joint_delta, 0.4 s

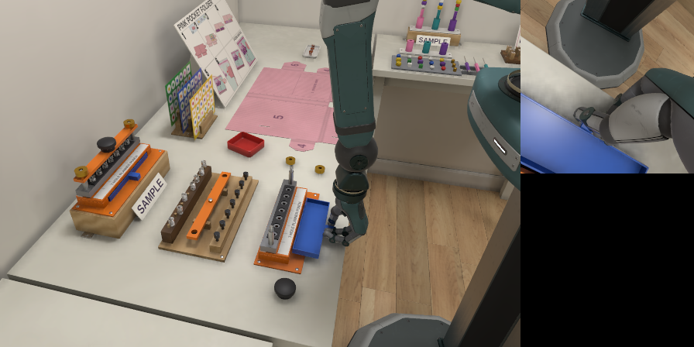R joints -2 62 129 -11 -159, 373 -16 821, 57 -19 -80, -75 26 -60, 0, tips 47 48 119, 20 46 120, 5 44 114. Torso joints 801. Base. Camera 469 657 1486, 6 -79 -60, -100 -8 0

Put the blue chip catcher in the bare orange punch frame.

R500509494496500500t495501501i500499499m500500500
